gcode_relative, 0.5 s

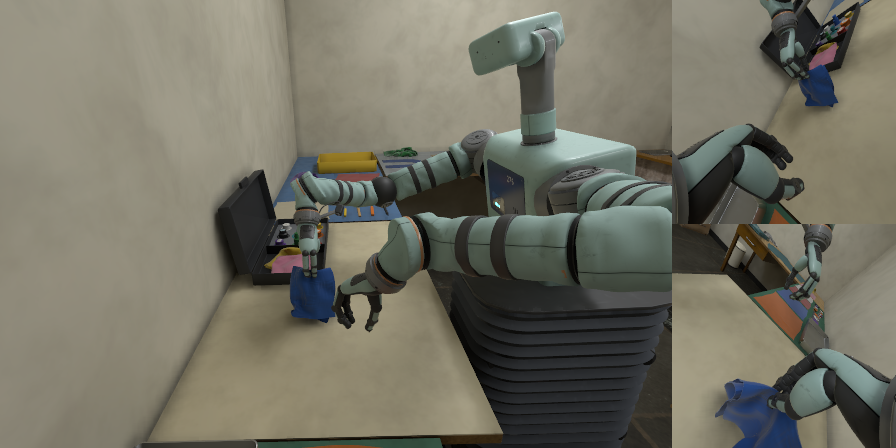R 572 42 128, 0 1 -100, 6 100 1, 0, tips 14 31 104, 18 43 105, 3 41 105. L 472 276 162, 0 0 -100, -87 49 0, 22, tips 13 -22 104, 17 -57 105, 4 -57 105. Base. Camera 491 771 548, 3 -93 -38, -100 -1 -4

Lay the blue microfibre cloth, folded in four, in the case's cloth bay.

T1 G91 G1 X-13.2 Y-23.1 Z26.4 A-0.2 B0.1 C-9.7 S0.0
